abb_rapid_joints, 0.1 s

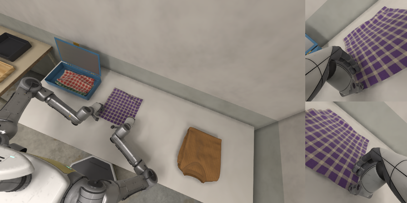R joints 22 40 -52 120 7 -80 66, 551 -175 817, 2 0 -100, 100 1 2, 32, tips 15 27 134, 25 75 135, 7 75 135, -11 74 131. L joints 67 43 -105 118 17 -74 115, 555 86 817, 1 0 -100, -100 -1 -1, 31, tips 15 -27 134, 25 -74 136, 7 -75 135, -11 -73 131. Torso joints 755. Base. Camera 200 -358 1982, 48 6 -87, 36 -92 14
T_ROB_R: MoveAbsJ [21.9,40.1,-52.2,120.1,7.3,-80.1,65.5], vmax, fine, tool0;
T_ROB_R: g_MoveTo 32.1;
T_ROB_R: Set_thumb [14.6,26.6,134.0];
T_ROB_R: Set_index [24.9,74.9,135.2];
T_ROB_R: Set_middle [6.7,74.9,135.4];
T_ROB_R: Set_ring [-11.3,73.8,131.1];
T_ROB_L: MoveAbsJ [66.5,42.9,-105.0,118.4,17.1,-74.3,114.8], vmax, fine, tool0;
T_ROB_L: g_MoveTo 31.0;
T_ROB_L: Set_thumb [14.7,-27.2,134.0];
T_ROB_L: Set_index [25.0,-73.6,135.5];
T_ROB_L: Set_middle [6.6,-75.3,135.3];
T_ROB_L: Set_ring [-11.3,-73.3,131.5];
Set_torso [755.4];
Set_base [0.0,0.0,0.0];

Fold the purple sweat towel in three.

T_ROB_R: MoveAbsJ [22.1,40.1,-52.0,119.8,7.5,-80.0,65.4], vmax, fine, tool0;
T_ROB_R: g_MoveTo 8.5;
T_ROB_R: Set_thumb [16.6,46.6,129.0];
T_ROB_R: Set_index [23.9,63.9,133.2];
T_ROB_R: Set_middle [6.7,68.9,133.4];
T_ROB_R: Set_ring [-11.3,70.6,131.1];
T_ROB_L: MoveAbsJ [66.5,42.8,-104.9,117.9,17.2,-74.0,114.7], vmax, fine, tool0;
T_ROB_L: g_MoveTo 7.4;
T_ROB_L: Set_thumb [16.7,-47.2,129.1];
T_ROB_L: Set_index [24.0,-62.6,132.5];
T_ROB_L: Set_middle [6.6,-69.3,133.3];
T_ROB_L: Set_ring [-11.3,-70.0,131.5];
Set_base [0.0,0.1,0.0];
